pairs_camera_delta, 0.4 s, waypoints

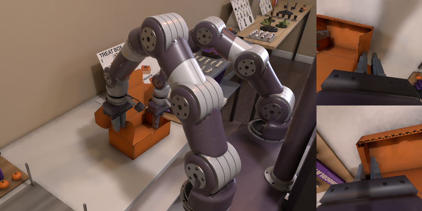R -5 81 1186, -9 82 57, -66 38 -65, 13. L -143 73 980, -6 76 65, -65 46 -60, 16. Base. Camera 1526, 4 -84 -53

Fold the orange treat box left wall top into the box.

R: position x=+0 y=+0 z=+0 rotation rx=-0.1 ry=+0.0 rz=+0.0 grip=-13 | L: position x=+12 y=+26 z=+32 rotation rx=-1.4 ry=+0.9 rz=-1.1 grip=+44 | base forward=+0 left=+0 turn_left=+0.0
